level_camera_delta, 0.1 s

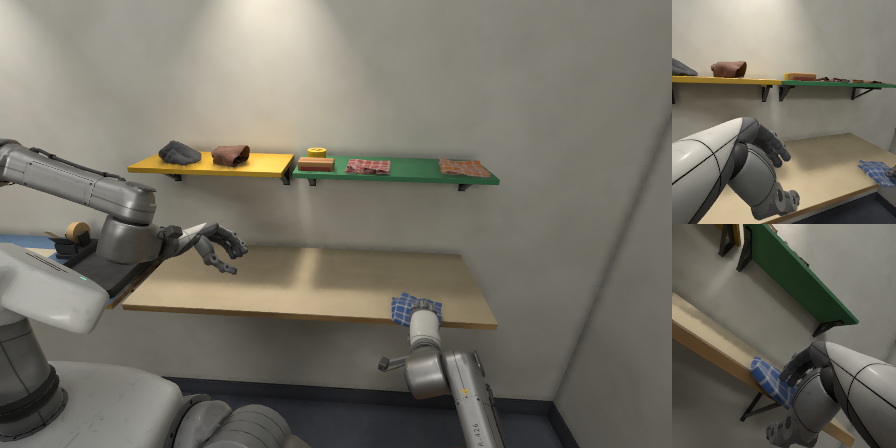R 220 623 699, 16 73 66, 16 -68 71, 59, tips 12 13 134, 24 89 135, 6 89 135, -12 89 131. L -223 410 679, 65 75 14, -6 24 -97, 41, tips 14 -22 134, 25 -80 135, 7 -80 135, -11 -80 131. Base. Camera 622, 1 42 91, 100 -2 0

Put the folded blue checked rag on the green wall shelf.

R501499502500500500497t500503500i500496500m500497500r500496500 L500500500500500500501t500500500i500500500 B500500500
